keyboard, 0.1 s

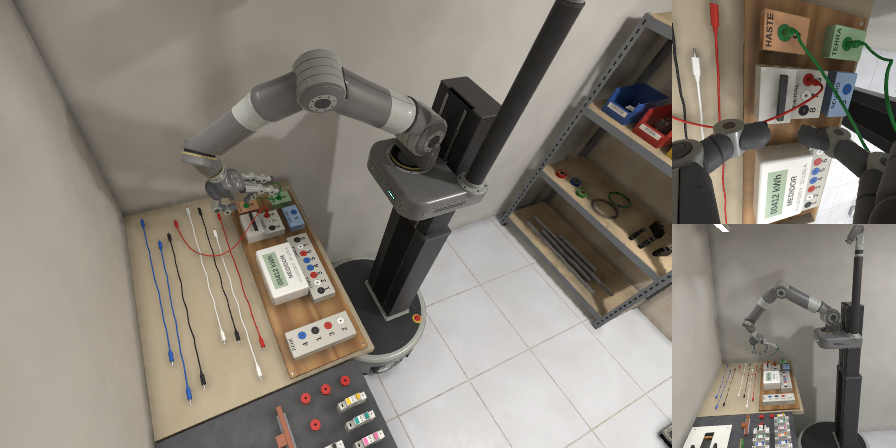R -212 923 827, 27 94 22, 83 -34 44, 25, tips 0 -25 158, 30 122 159, 0 23 160, -30 124 157. Base. Camera 1952, 8 76 64, 99 -11 0

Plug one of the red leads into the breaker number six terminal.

> a3 r9 w10 i1 q1 j1
